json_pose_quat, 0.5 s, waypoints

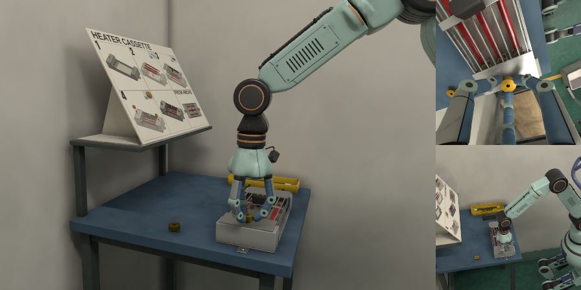R 444 92 72, 0 0 -100, -69 72 0, 23, tips 0 -20 146, 17 9 146, -16 10 146. Base. Camera 215 718 345, 43 -88 -18, -90 -44 3
{"arm": {"position": [0.444, 0.092, 0.072], "rotation": [0.000, 0.373, -0.928, 0.001], "gripper": 0.023, "thumb": [0.000, -0.020, 0.146], "index": [0.017, 0.009, 0.146], "middle": [-0.016, 0.010, 0.146]}, "base": [0.000, 0.000, 0.000]}

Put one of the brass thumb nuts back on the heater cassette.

{"arm": {"position": [0.444, 0.092, 0.071], "rotation": [-0.001, -0.218, -0.976, 0.001], "gripper": 0.008, "thumb": [0.000, -0.016, 0.145], "index": [0.009, 0.004, 0.143], "middle": [-0.010, 0.005, 0.143]}}
